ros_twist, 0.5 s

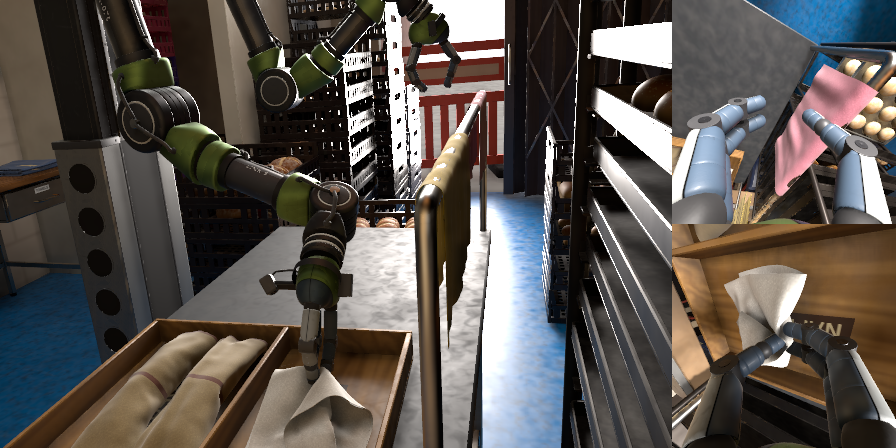R 473 -445 68, 0 -42 -91, -8 90 -42, 0, tips 0 -7 143, 12 8 145, -12 8 145. L 555 275 388, 9 -1 -100, 94 34 8, 40, tips 0 29 146, 12 -28 146, -12 -28 146. Base. Camera 716 -1063 470, -29 91 -29, 96 28 -8

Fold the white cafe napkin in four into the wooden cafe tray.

right_twist: {linear: {x: -0.001, y: 0.050, z: -0.029}, angular: {x: -0.04, y: 0.13, z: 0.26}}
right_gripper: {position: 0.000}
right_thumb: {thumb_x: 0.000, thumb_y: 0.000, thumb_z: 0.000}
right_index: {index_x: 0.000, index_y: 0.000, index_z: 0.000}
right_middle: {middle_x: 0.000, middle_y: 0.000, middle_z: 0.000}
left_twist: {linear: {x: 0.000, y: 0.000, z: 0.000}, angular: {x: 0.00, y: 0.00, z: 0.00}}
left_gripper: {position: 0.040}
left_thumb: {thumb_x: 0.000, thumb_y: 0.000, thumb_z: 0.000}
left_index: {index_x: 0.000, index_y: 0.000, index_z: 0.000}
left_middle: {middle_x: 0.000, middle_y: 0.000, middle_z: 0.000}
cmd_vel: {linear: {x: 0.000, y: 0.000}, angular: {z: 0.000}}
